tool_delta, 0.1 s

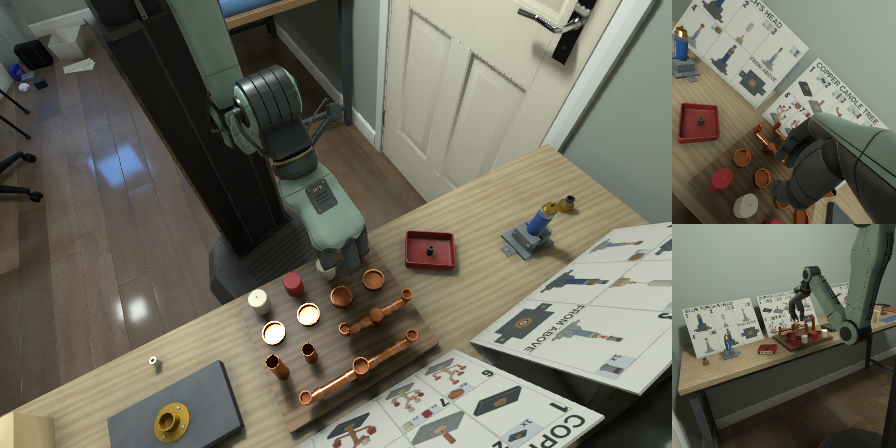R -32 524 298, -7 100 0, 60 5 -80, 31, tips 19 31 149, 31 82 150, 8 82 150, -13 48 80. Base. Camera 689, -5 83 55, 100 6 0

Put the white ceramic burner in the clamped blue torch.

R457489504503498518499t500500500m500500500r500500500 B500500500
